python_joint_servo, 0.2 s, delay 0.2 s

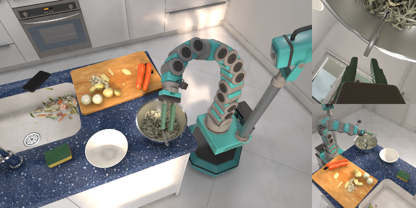R joints -6 0 7 18 38 25 90, 527 202 1008, 40 78 -47, -88 18 -44, 24. Torso joints 210. Camera 711 583 1695, -21 -57 -79, -94 35 0
arm.servo_j([-0.103, 0.005, 0.124, 0.307, 0.671, 0.440, 1.569])
arm.gripper.move(0.024)
torso.move(0.210)

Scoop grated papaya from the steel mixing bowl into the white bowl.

arm.servo_j([-0.144, -0.027, 0.013, 0.311, 0.543, 0.394, 1.256])
